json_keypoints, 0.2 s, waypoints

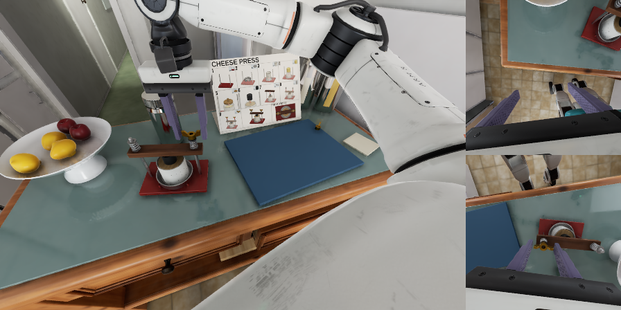R 483 -123 184, -1 0 -100, 50 86 0, 56. L 347 272 229, 0 0 -100, 0 -100 0, 128. Base. Head -31 46. Camera 139 -41 455, 59 -36 -72, -52 -86 0
{"right": {"points": [484.2, -123.7, 304.3, 464.0, -156.1, 184.4, 502.3, -90.5, 184.3]}, "left": {"points": [346.7, 272.2, 349.0, 346.8, 198.1, 229.0, 346.6, 346.1, 228.9]}, "base": [0.0, 0.0, 0.000], "head": [-0.542, 0.804]}

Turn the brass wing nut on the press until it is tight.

{"right": {"points": [483.4, -124.0, 304.4, 480.6, -161.0, 184.1, 484.8, -85.3, 184.6]}, "left": {"points": [346.7, 271.9, 349.0, 346.9, 197.9, 229.0, 346.6, 345.9, 228.9]}}
